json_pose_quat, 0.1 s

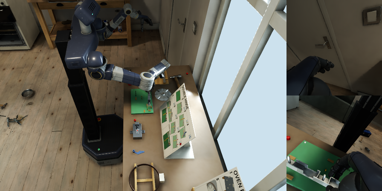R 419 -109 938, -3 -23 -97, -99 11 0, 15, tips 15 29 124, 24 59 124, 6 58 124, -10 43 56, -22 41 51. L 487 421 1173, 28 -21 -93, -82 -56 -12, 96, tips 15 12 123, 21 -106 124, 4 -106 125, -13 -107 122, -28 -104 102. Base. Camera 218 -1193 2077, 10 67 -74, 99 -14 0
{"right": {"position": [0.419, -0.109, 0.938], "rotation": [0.090, 0.661, -0.741, 0.078], "gripper": 0.015, "thumb": [0.015, 0.029, 0.124], "index": [0.024, 0.059, 0.124], "middle": [0.006, 0.058, 0.124], "ring": [-0.010, 0.043, 0.056], "little": [-0.022, 0.041, 0.051]}, "left": {"position": [0.487, 0.421, 1.173], "rotation": [0.027, 0.866, -0.466, 0.179], "gripper": 0.096, "thumb": [0.015, 0.012, 0.123], "index": [0.021, -0.106, 0.124], "middle": [0.004, -0.106, 0.125], "ring": [-0.013, -0.107, 0.122], "little": [-0.028, -0.104, 0.102]}, "base": [0.000, 0.000, 0.000]}

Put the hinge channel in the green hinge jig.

{"right": {"position": [0.419, -0.107, 0.909], "rotation": [0.090, 0.671, -0.732, 0.079], "gripper": 0.000, "thumb": [0.017, 0.048, 0.118], "index": [0.022, 0.050, 0.121], "middle": [0.006, 0.050, 0.121], "ring": [-0.011, 0.043, 0.056], "little": [-0.021, 0.041, 0.051]}}
